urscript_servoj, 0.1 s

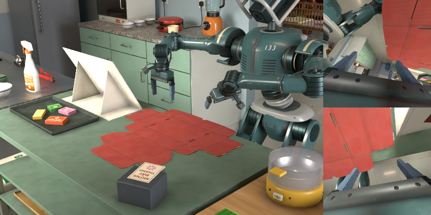R joints 72 80 -68 122 -90 95 -139, 357 -351 78, -1 0 -100, 0 -100 0, 110. L joints 93 34 -96 111 -49 54 -47, 324 -31 117, -39 -63 -67, 91 -39 -17, 110. Torso joints 359. Base. Camera 1680 1146 777, -62 -70 -36, -74 67 -3
servoj([1.2638, 1.4032, -1.1948, 2.1252, -1.5691, 1.6627, -2.4280]) # right
rq_move(0) # right
servoj([1.6174, 0.5924, -1.6825, 1.9340, -0.8608, 0.9504, -0.8263]) # left
rq_move(0) # left
set_torso([0.359])
set_base([0.000, 0.000, 0.0000])

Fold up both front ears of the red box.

servoj([1.2574, 1.4045, -1.1993, 2.1263, -1.5755, 1.6535, -2.4286]) # right
servoj([1.6388, 0.5782, -1.6842, 1.9751, -1.0604, 1.1122, -1.0520]) # left
set_torso([0.362])
